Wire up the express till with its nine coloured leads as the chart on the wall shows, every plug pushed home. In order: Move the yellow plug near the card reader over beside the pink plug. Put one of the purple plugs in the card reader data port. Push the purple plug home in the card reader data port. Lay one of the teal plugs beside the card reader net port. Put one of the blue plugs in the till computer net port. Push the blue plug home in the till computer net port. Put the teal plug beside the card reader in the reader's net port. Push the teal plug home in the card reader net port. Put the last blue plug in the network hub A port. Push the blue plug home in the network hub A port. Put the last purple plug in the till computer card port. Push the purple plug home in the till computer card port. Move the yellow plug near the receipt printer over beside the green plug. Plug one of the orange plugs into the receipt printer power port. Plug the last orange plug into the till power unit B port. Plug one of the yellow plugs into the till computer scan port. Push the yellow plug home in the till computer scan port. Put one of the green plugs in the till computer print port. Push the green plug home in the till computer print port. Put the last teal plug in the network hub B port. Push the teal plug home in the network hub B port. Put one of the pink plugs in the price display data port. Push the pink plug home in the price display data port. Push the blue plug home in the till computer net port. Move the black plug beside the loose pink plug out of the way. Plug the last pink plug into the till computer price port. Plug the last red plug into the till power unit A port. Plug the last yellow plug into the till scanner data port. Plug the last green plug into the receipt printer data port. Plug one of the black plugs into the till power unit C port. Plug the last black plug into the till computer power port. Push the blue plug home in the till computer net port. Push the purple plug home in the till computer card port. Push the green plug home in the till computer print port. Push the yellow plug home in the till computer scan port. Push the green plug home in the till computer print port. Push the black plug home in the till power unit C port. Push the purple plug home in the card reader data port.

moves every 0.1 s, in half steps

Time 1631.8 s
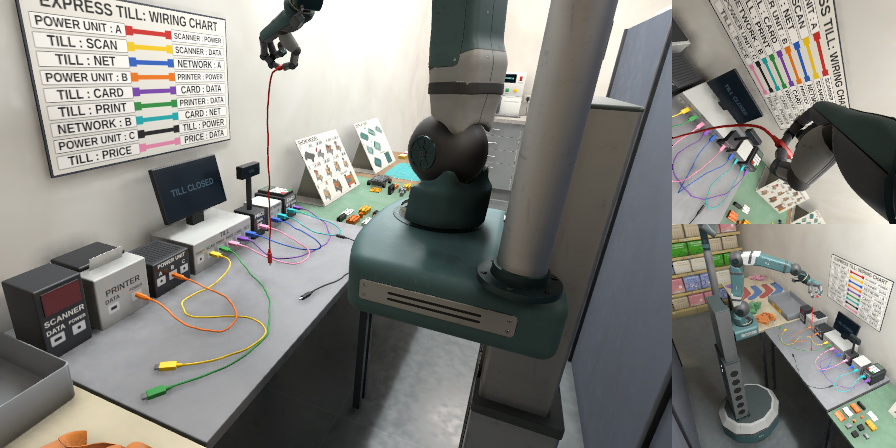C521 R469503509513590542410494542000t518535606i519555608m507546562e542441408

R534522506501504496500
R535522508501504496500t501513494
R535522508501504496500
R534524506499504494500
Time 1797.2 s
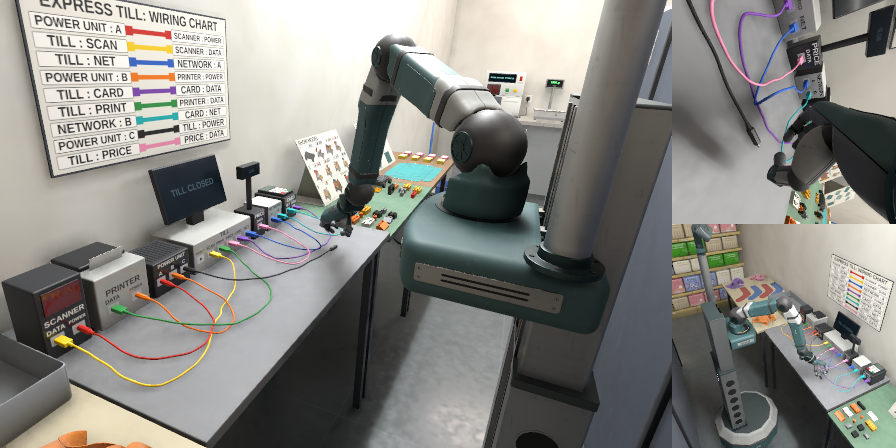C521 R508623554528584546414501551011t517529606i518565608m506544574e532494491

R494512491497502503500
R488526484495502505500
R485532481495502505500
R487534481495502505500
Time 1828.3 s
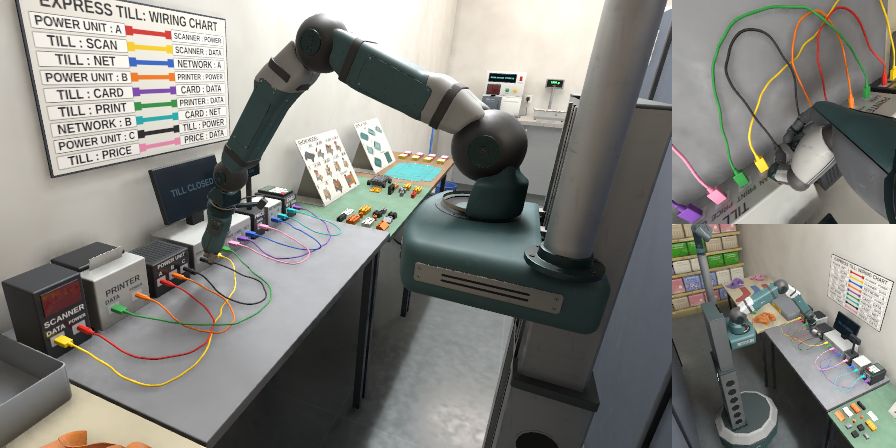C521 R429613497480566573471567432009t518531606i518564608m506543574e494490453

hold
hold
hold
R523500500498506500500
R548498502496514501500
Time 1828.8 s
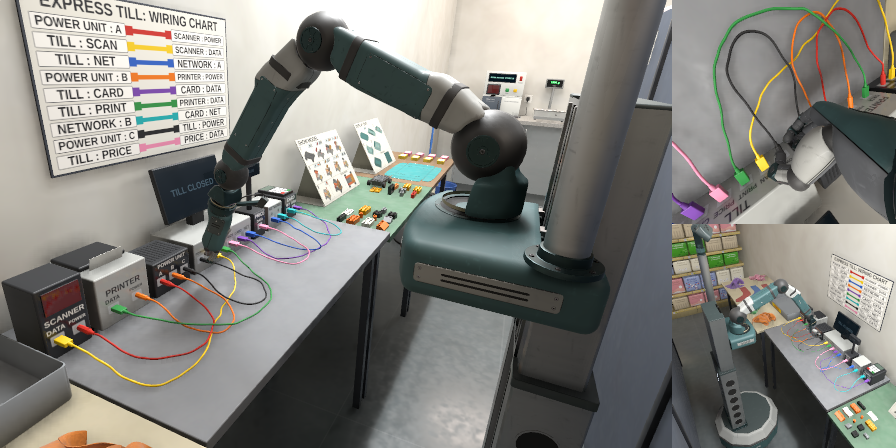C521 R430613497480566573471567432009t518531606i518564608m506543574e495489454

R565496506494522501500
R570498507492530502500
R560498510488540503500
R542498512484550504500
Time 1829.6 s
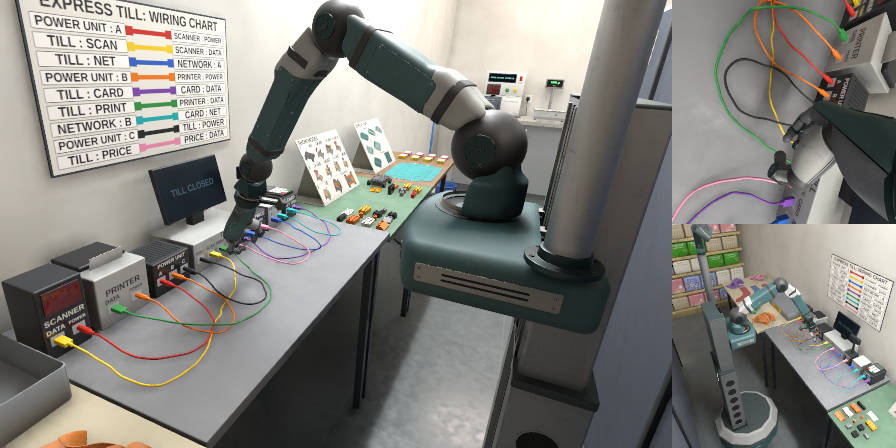C521 R449613501523581554424549458009t518531606i518564608m506543574e501484459

R501496522476588510500
R502496524476590510500
R504498524476592510500
R506500525478590510500
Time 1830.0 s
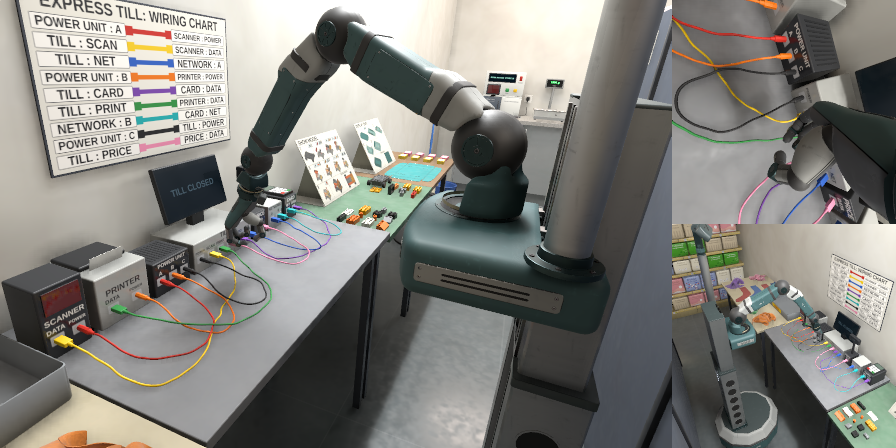C521 R451612504540590515408539508009t518531606i518564608m506543574e503486463

R506498525478590510500
R510498524480592509500
R510500522480592509500
R512502522482590509500
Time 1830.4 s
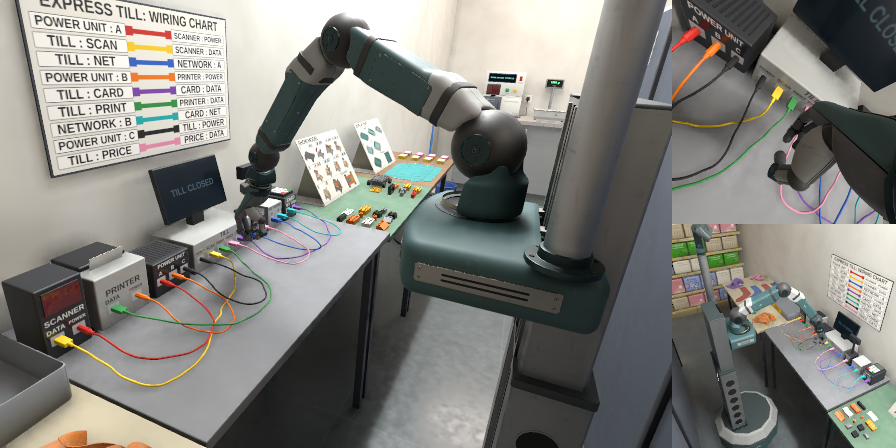C521 R452612508530592475430539559009t518531606i518564608m506543574e505488468

R512500522482590509500
R514500521484590508500
R511500520485580508500
R505500521487570505500
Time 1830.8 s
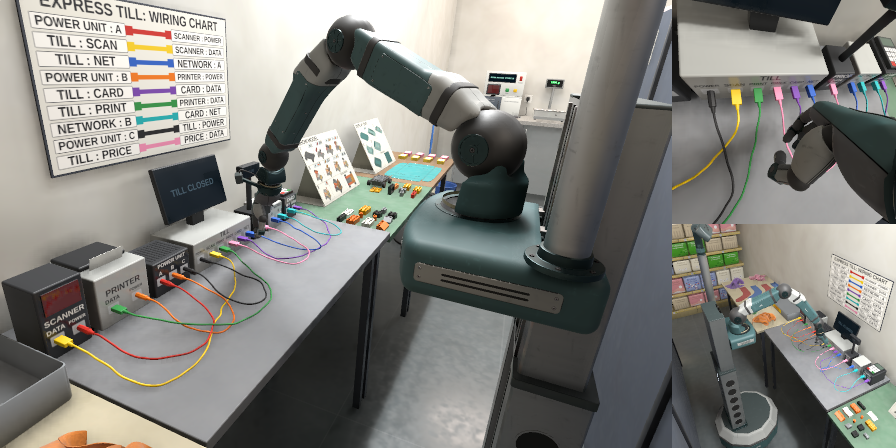C521 R453612511500588453475545586009t518531606i518564608m506543574e508488471

R492500533489562505500
R477500547491556504500
R463500557493544504500
R455500561497530503500
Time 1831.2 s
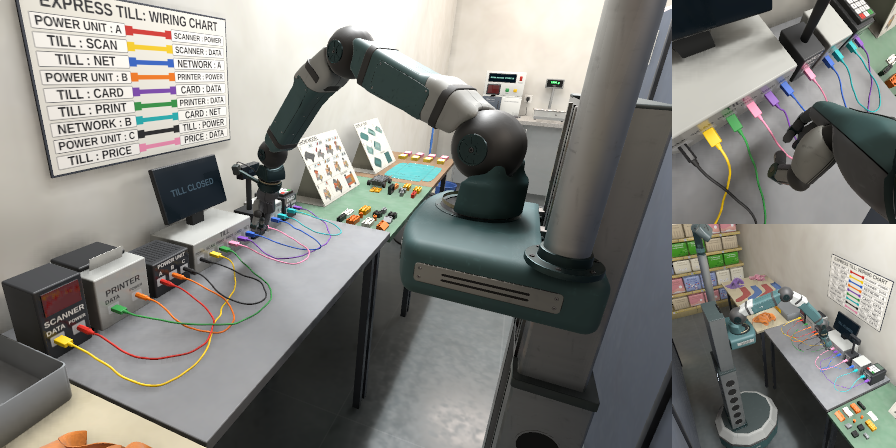C521 R448612520477584451509552585009t518531606i518564608m506543574e507494474

R460500553499520502500
R467500541498514500500
R481500523
hold
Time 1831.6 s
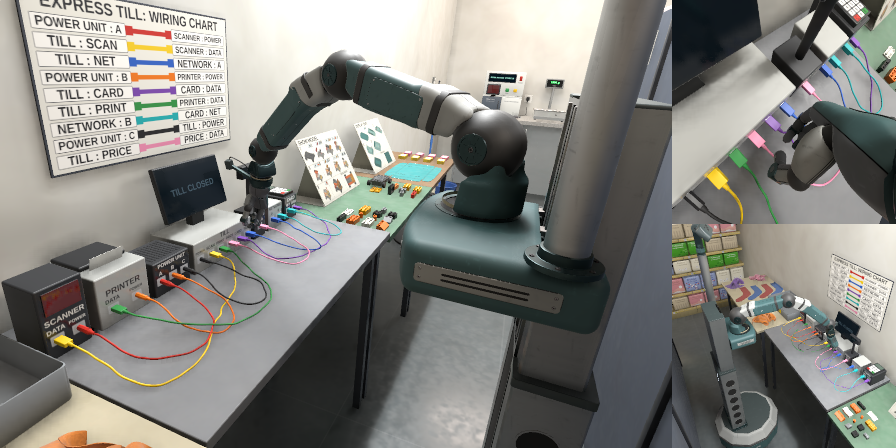C521 R441612529472583452518553583009t518531606i518564608m506543574e505504477

hold
hold
R524502496500510502500
R548502494499524502500
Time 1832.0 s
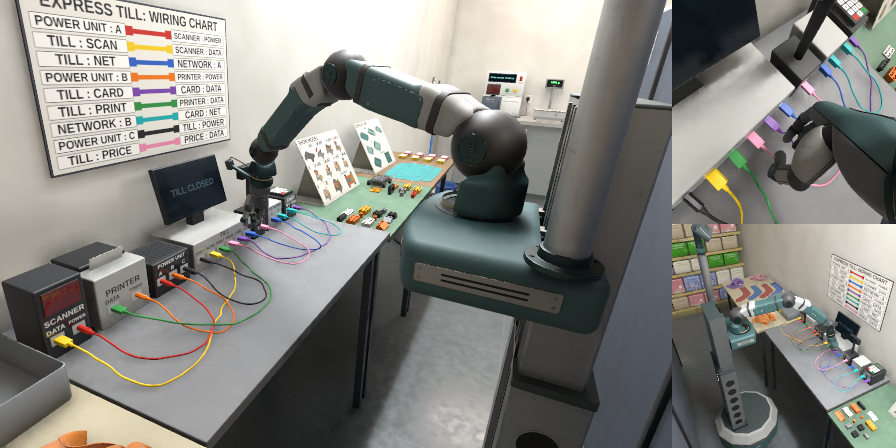C521 R441612529471583453519553583009t518531606i518564608m506543574e506502477

R562502493494538501500
R563504495492550502500
R545504499490558502500
R528502503488564501500
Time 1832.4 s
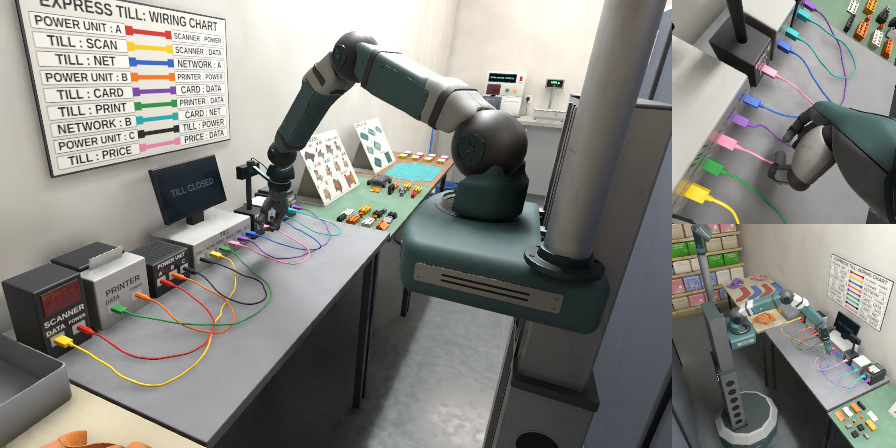C521 R454613528453580463545558568009t518531606i518564608m506543574e511494477

R516502506486576501500
R510500508486586501500
R508500506488588501500
R506500507489586499500
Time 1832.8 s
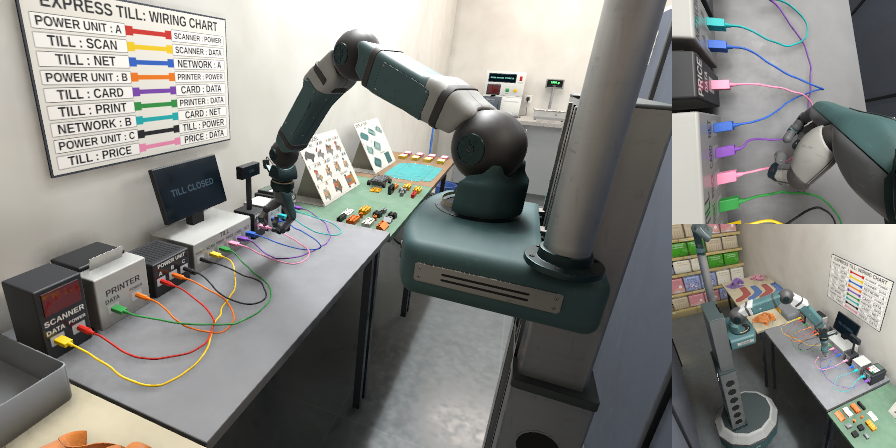C521 R456613531437577489574563525009t518531606i518564608m506543574e511494477

R499502511489578499500
R489504515491570498500
R472510528493562498500
R456514538495554497500
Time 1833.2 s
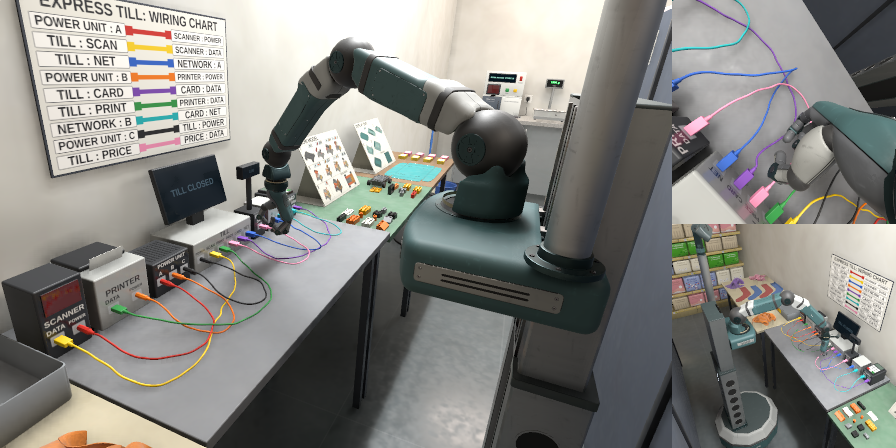C521 R453614535441578518576562480009t518531606i518564608m506543574e508499478

R453516536498538499500
R460514531498524499500
R478506518
hold
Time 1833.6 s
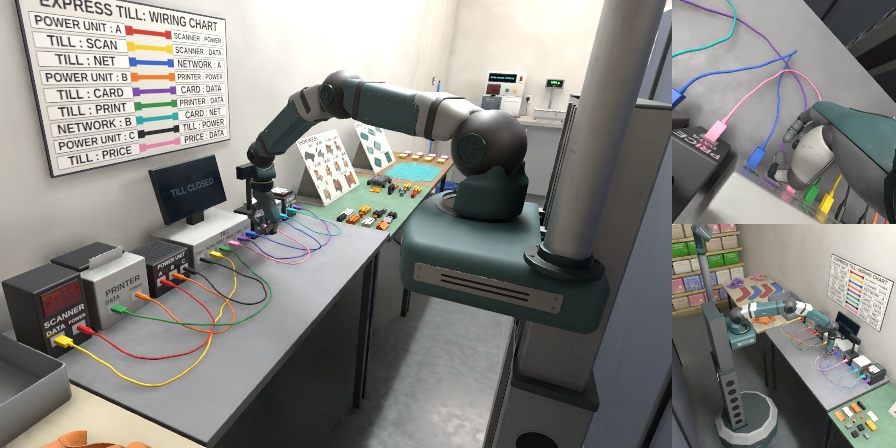C521 R446617542447580527571560463009t518531606i518564608m506543574e505514479

hold
hold
Rt504498508i503493502m499493496
Rt513515507i504488503
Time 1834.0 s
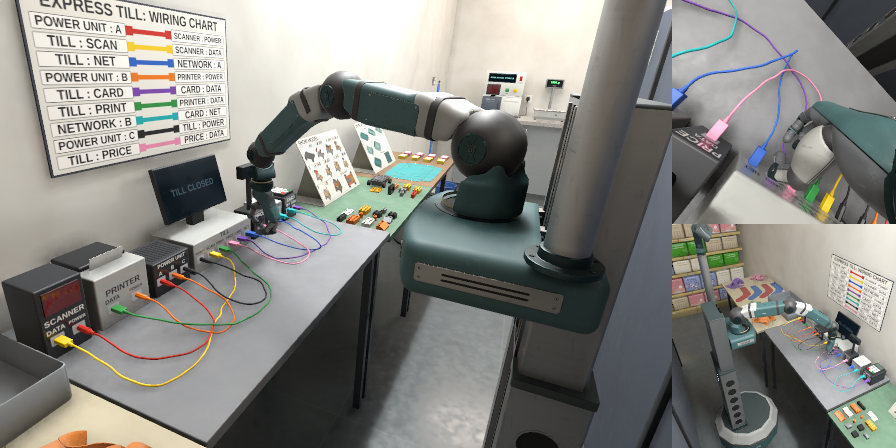C521 R446617542446580528571560464008t518530608i518563608m506542573e505514479

Rt513521503i503488502
R500500500t512526498i501487501m500498499
Rt509518498i499487500
Rt508511500i499487500
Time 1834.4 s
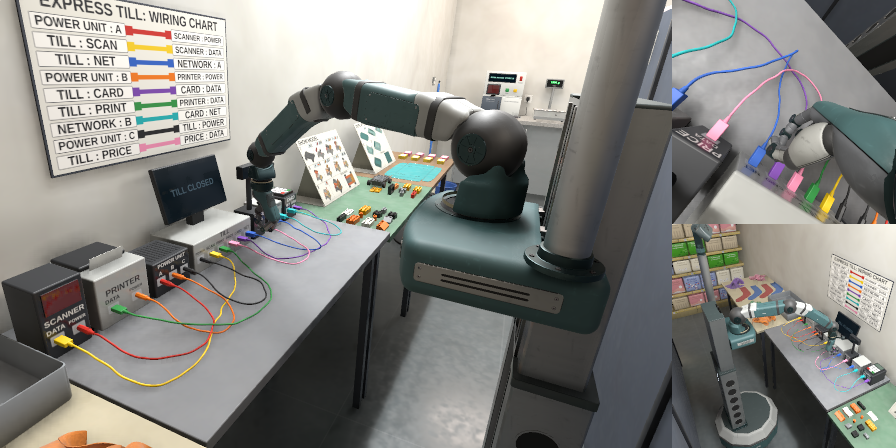C521 R446617542446580528571560464000t534551613i522549612m505537570e505514479

Rt506505501i498489500
Rt506500502i499496503
Rt505500501i499500504
Rt505499501i500504506
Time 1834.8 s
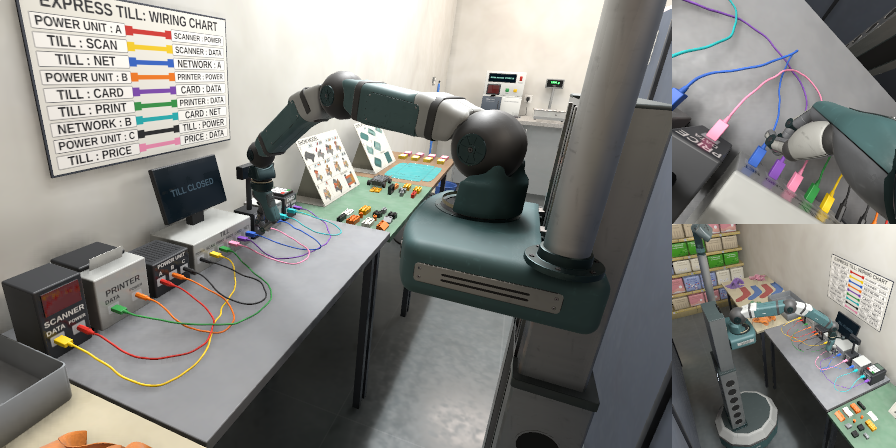C521 R446617542446580528571560464000t542554615i521541615m505536570e505514479

Rt505499500
Rt505499500
Rt493499502i500508505
Rt503500499i500509505
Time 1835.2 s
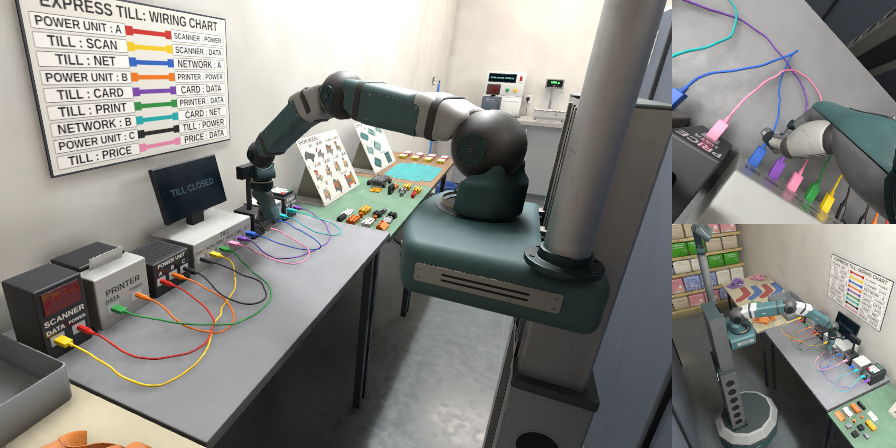C521 R446617542446580528571560464000t547553615i521545620m505536570e505514479

Rt506500498i500508505
Rt507500498
Rt505500498
Rt506501498
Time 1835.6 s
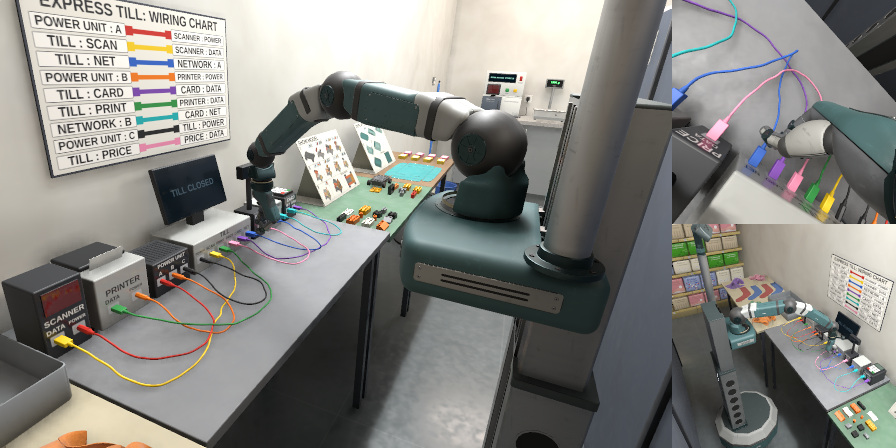C521 R446617542446580528571560464000t551553614i521554626m505536570e505514479

Rt507501497
Rt507501498
Rt504501498
Rt502500499
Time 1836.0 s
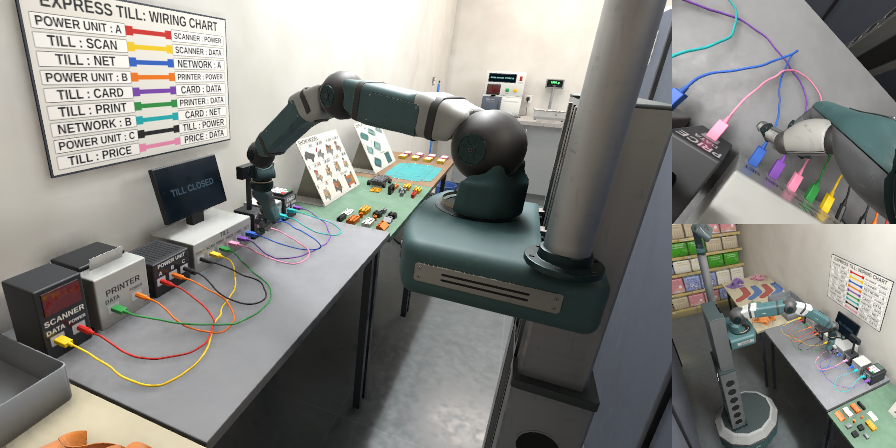C521 R446617542446580528571560464000t558554611i521554626m505536570e505514479

hold
hold
Rt495499503i500493496
hold
Rt495500502i499494496
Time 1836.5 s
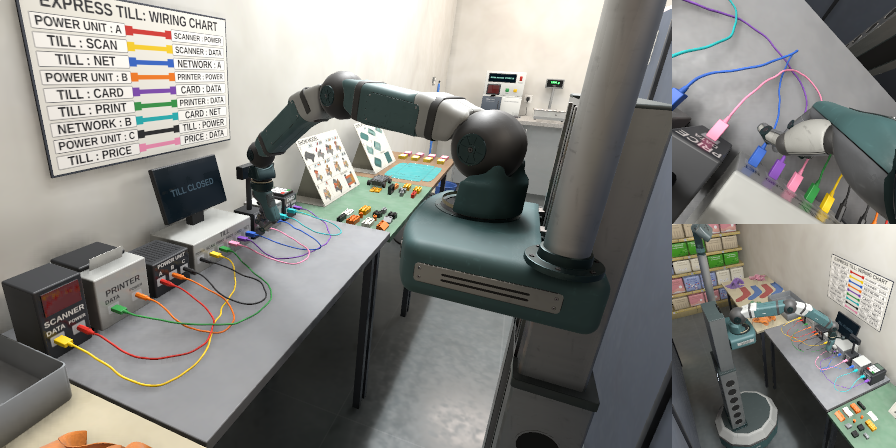C521 R446617542446580528571560464000t555553613i521548622m505536570e505514479

Ri499496497
hold
hold
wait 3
R498512500
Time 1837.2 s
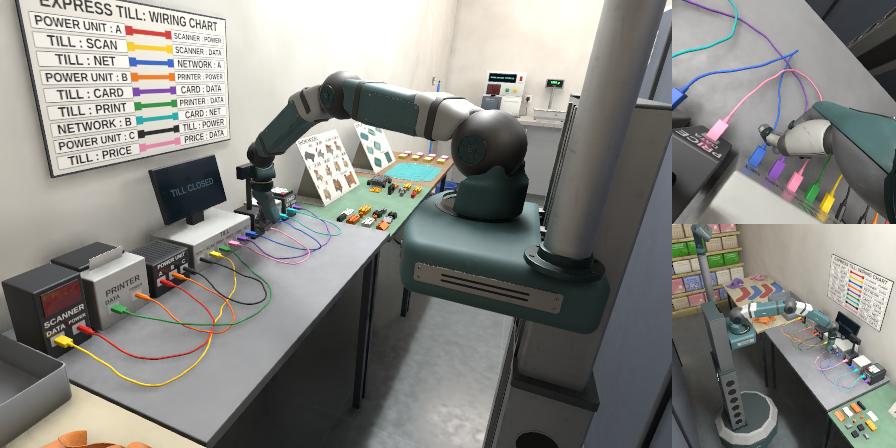C521 R445617542446580528571560464000t553553613i520545620m505536570e505514479

R496524501
R496528501
R497524503
R499520502
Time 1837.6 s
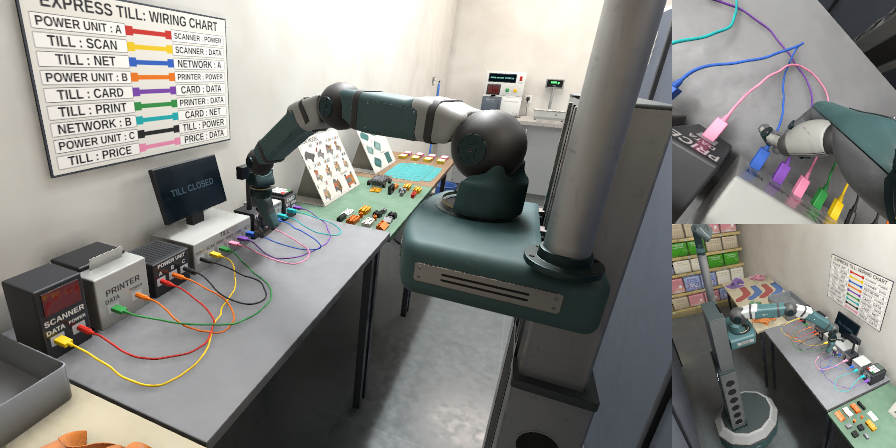C521 R445623543446580528571560464000t553553613i520545620m505536570e504519480

R499518502
R495512505
R493508504
R493502504
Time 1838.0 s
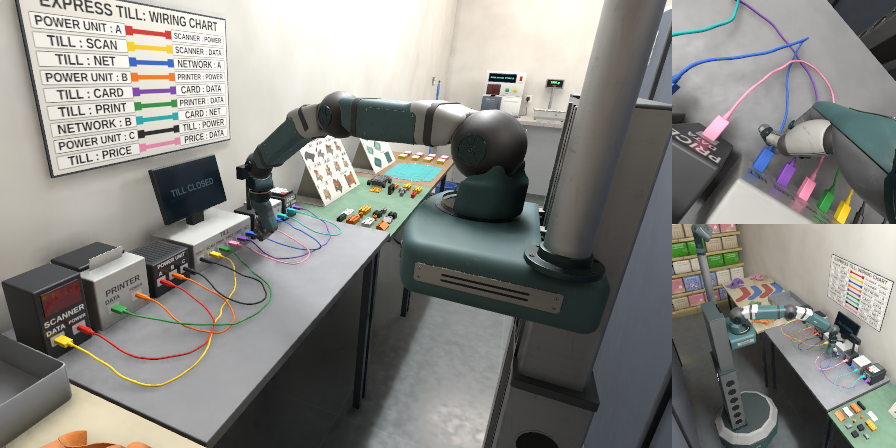C521 R444625543446580528571560464000t553553613i520545620m505536570e504524480

R494500501
R492498502i501500499
R491498504i501499498
R491498504i501497497
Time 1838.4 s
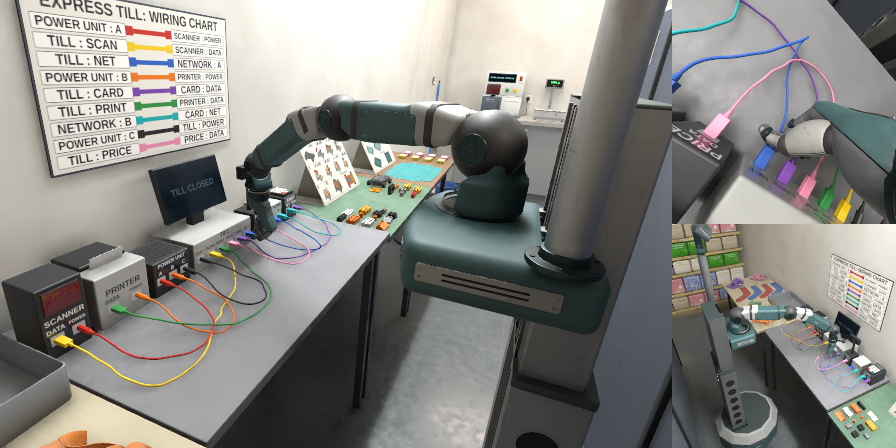C521 R443625544447580527571560463000t553553613i521549620m505536570e504525480

R491498504i499494497
Ri498489496
Ri497486495
Ri498484494
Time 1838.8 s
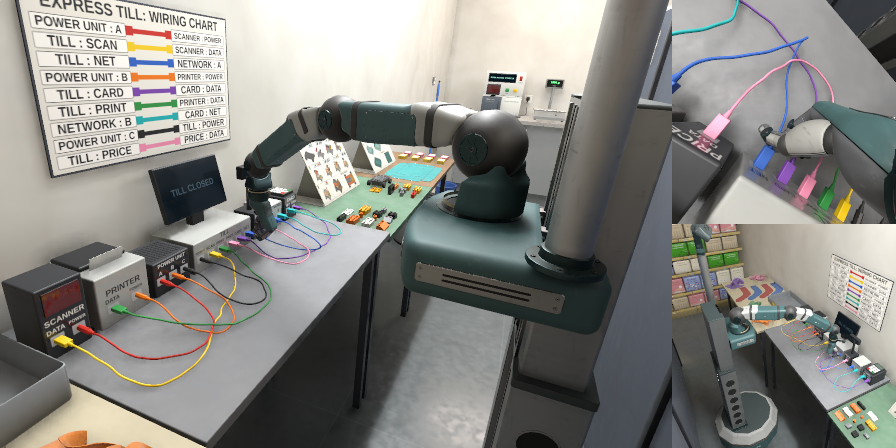C521 R443625543447580527571560463000t553553613i522547621m505536570e504526480

Ri499483492
R489498507i498482489
Ri501483488
Ri501487491
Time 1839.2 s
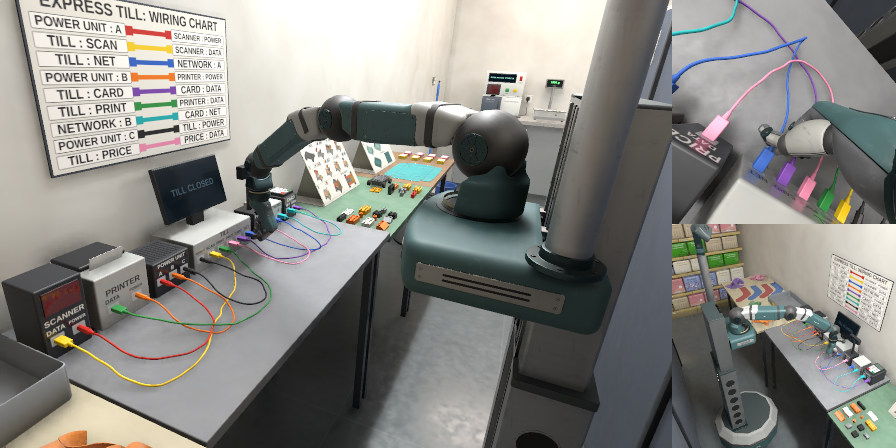C521 R444625543447580527571560463000t553553613i519544620m505536570e504526480

R486496503i500491493
R494496500i501494494
R502496493i501495495
R506488492i500496495
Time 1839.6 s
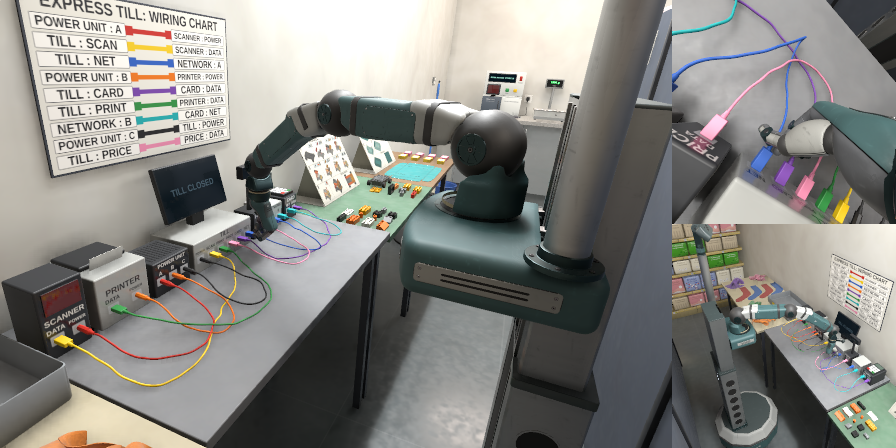C521 R444625543446580528571560463000t553553613i520542617m505536570e504523480

R507482494i501500499
R504476493i501504503
R501472487i500505505
R494476477
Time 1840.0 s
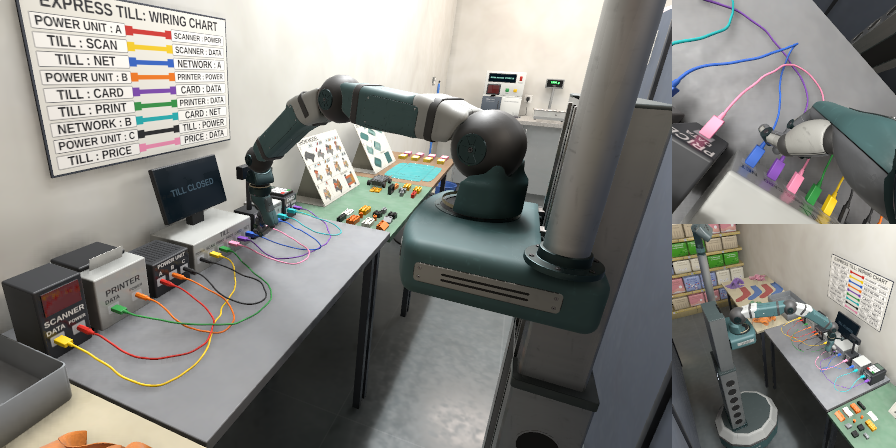C521 R444619540446580528571561464000t553553613i521544619m505536570e504516479

R490484468
R486490462500500500500
R485492465
R491494480
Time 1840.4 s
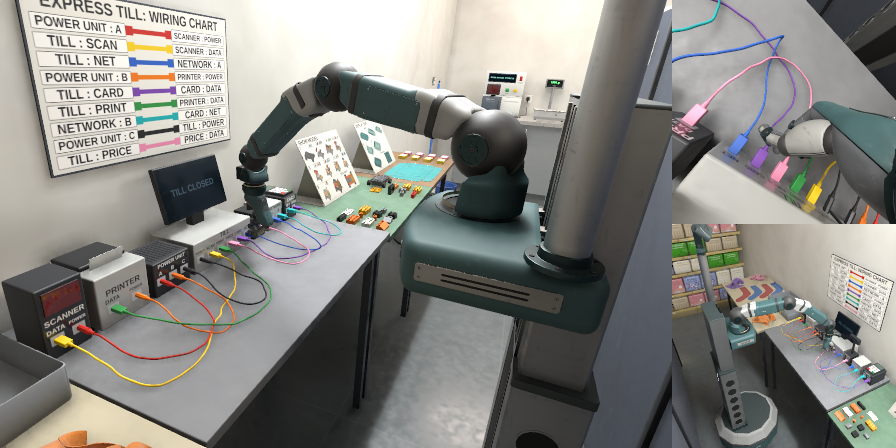C521 R441617533446579528571561464000t553553613i520545620m505536570e502509475

hold
R500500500
hold
R500502500
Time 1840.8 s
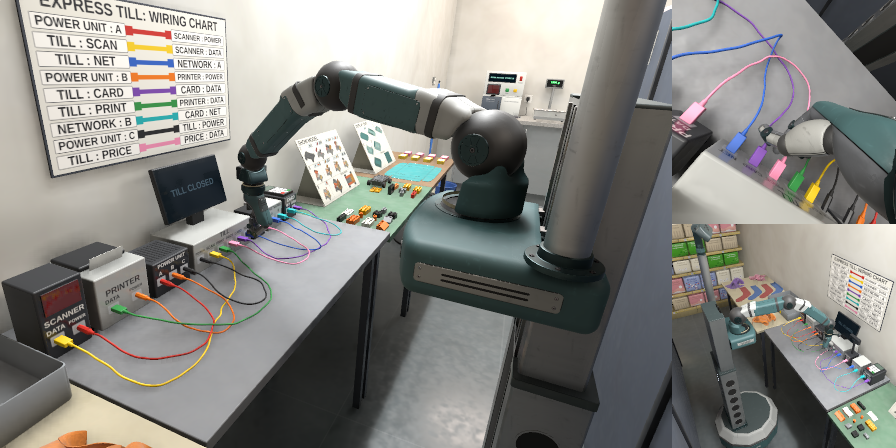C521 R441617533446580528571561464000t553553613i520545620m505536570e502509475

R500512500
R498524500
R496528501
R497524503
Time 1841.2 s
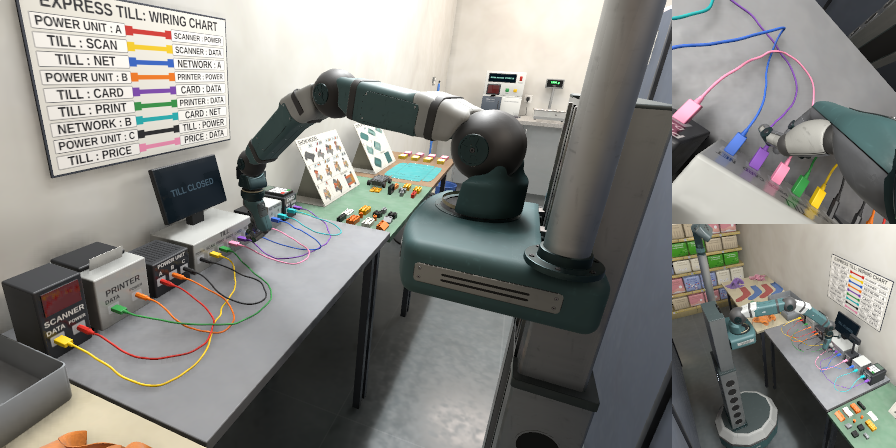C521 R441622533446580528571560464000t553553613i520545620m505536570e501513475

R497520503
R497518503
R495514503
R493508504
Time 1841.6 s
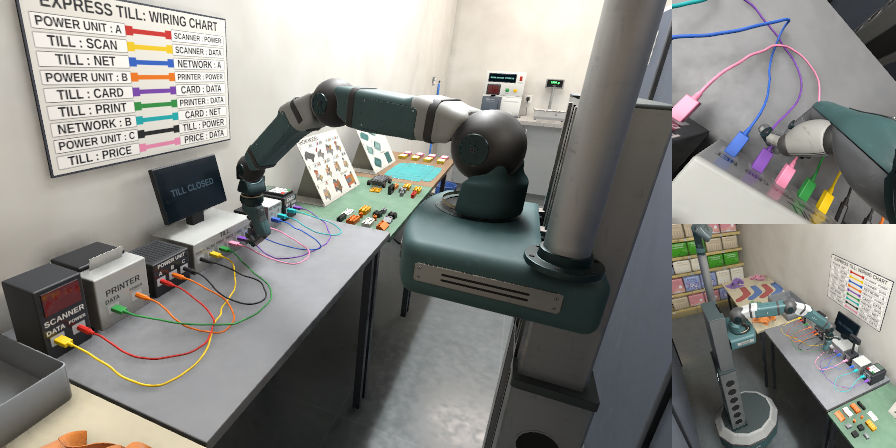C521 R440625534446580528571560464000t553553613i520545620m505536570e501517476

R493502504
R495500503
R495500503i501499500
R493498504i501498499
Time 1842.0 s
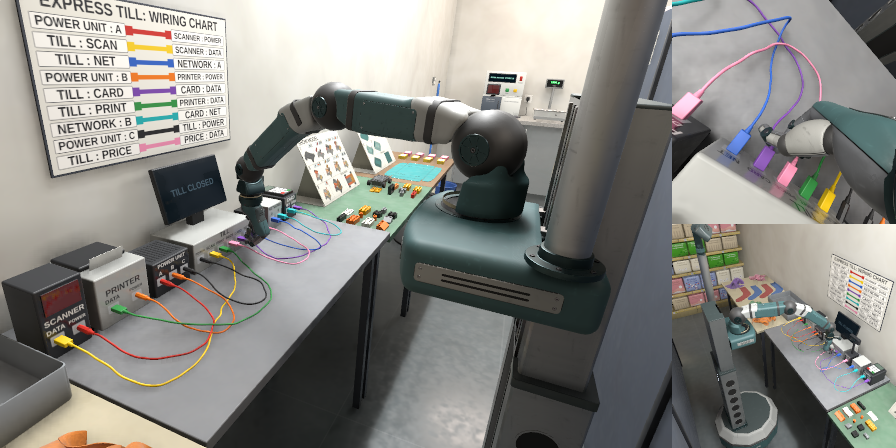C521 R439625534446580528571560463000t553553613i521546620m505536570e501519476

R491498504
R491498504i499496498
Ri498493497
Ri498491496
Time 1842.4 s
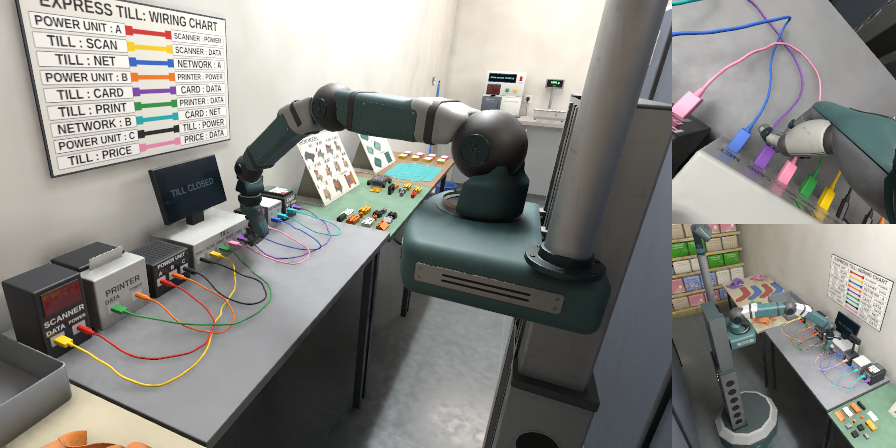C521 R439625534447580528571560463000t553553613i520548621m505536570e500520476

Ri499489494
Ri500487493
Ri500487492
Ri498489493
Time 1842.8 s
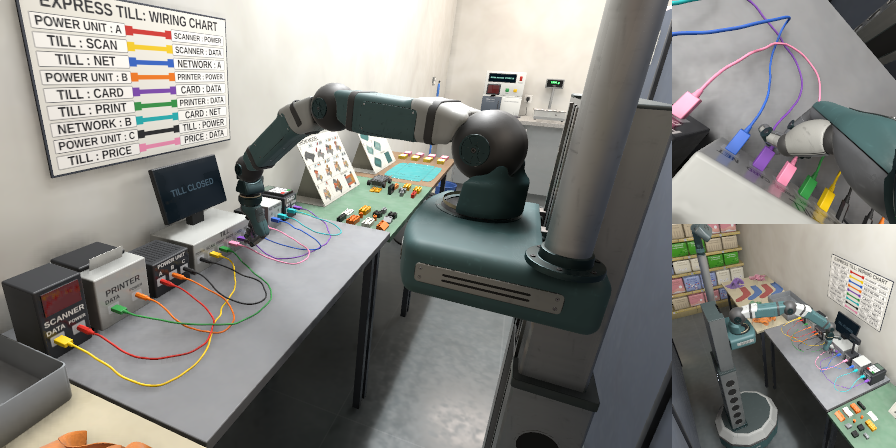C521 R439625534447580528571560463000t553553613i520544619m505536570e500520476

Ri498491494
R493496506i498492496
R499494502i498494497
R504490499i498496498
